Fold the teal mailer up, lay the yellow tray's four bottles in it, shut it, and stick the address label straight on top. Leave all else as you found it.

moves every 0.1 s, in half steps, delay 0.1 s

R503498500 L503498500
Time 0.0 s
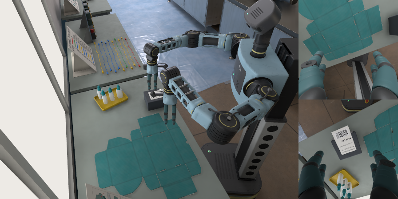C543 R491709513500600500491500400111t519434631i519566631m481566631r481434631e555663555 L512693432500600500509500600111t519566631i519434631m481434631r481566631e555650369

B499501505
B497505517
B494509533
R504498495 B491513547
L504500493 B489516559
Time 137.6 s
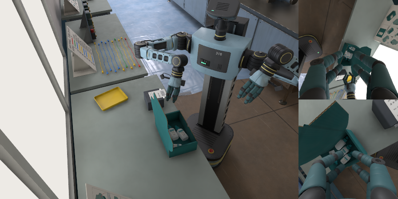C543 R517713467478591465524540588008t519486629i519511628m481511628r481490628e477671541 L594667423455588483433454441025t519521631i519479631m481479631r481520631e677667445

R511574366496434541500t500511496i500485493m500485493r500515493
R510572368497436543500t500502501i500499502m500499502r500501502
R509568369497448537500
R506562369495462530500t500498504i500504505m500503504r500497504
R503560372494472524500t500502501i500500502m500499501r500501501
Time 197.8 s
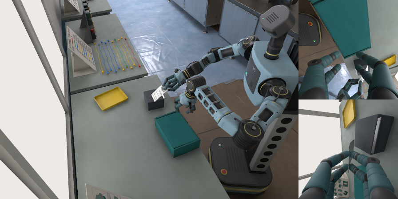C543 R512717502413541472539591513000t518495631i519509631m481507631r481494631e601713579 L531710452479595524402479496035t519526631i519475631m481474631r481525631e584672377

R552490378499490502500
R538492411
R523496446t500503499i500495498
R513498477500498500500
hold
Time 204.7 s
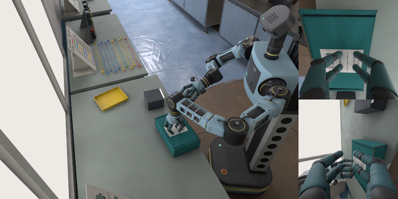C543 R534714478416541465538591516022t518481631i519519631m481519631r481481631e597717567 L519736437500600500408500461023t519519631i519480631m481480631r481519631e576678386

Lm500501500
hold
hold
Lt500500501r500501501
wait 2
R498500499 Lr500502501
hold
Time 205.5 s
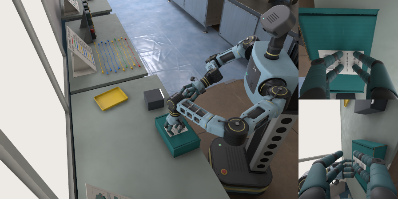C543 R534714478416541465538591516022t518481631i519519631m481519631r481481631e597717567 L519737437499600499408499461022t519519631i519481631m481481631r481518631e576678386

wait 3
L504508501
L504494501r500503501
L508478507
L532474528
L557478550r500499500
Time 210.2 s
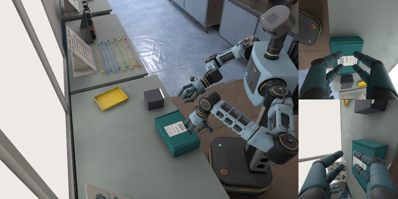C543 R534714478416541465538591516022t518481631i519519631m481519631r481481631e597717567 L538710417476596512410483459022t519519632i519481631m481481631r481519631e609672361

done
